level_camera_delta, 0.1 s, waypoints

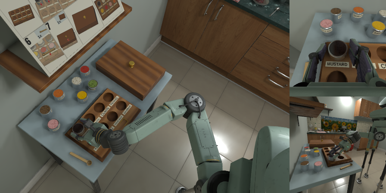R -166 947 356, -70 59 41, 51 0 86, 59. Base. Camera 1775, 11 86 49, 99 -13 0

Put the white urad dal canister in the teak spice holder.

R499481508501500500501 B500500500
